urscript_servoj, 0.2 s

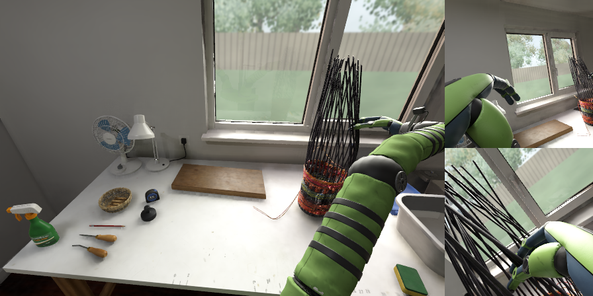R joints 76 30 -38 47 100 88 -16, 265 -939 485, 86 38 -34, 42 -91 5, 8, tips 15 31 146, 22 54 143, 7 53 144. L joints 15 31 21 64 50 78 -66, 666 148 519, -15 -72 -68, -42 67 -61, 118, tips 15 27 141, 23 -110 144, 6 -110 144. Torso joints 541. Head -40 29. Camera 42 -60 801, 67 -56 -49, -64 -77 0
servoj([1.3270, 0.5322, -0.6636, 0.8186, 1.7448, 1.5410, -0.2839]) # right
rq_move(238) # right
set_thumb([0.015, 0.031, 0.146]) # right
set_index([0.022, 0.054, 0.143]) # right
set_middle([0.007, 0.053, 0.144]) # right
servoj([0.2661, 0.5411, 0.3591, 1.1115, 0.8665, 1.3573, -1.1447]) # left
rq_move(0) # left
set_thumb([0.015, 0.027, 0.141]) # left
set_index([0.023, -0.110, 0.144]) # left
set_middle([0.006, -0.110, 0.144]) # left
set_torso([0.541])
set_head([-0.6997, 0.5057])

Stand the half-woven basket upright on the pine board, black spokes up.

servoj([1.3533, 0.5633, -0.6558, 0.7546, 1.7599, 1.5402, -0.2524]) # right
rq_move(237) # right
set_thumb([0.015, 0.030, 0.146]) # right
set_index([0.023, 0.053, 0.144]) # right
set_middle([0.006, 0.053, 0.144]) # right
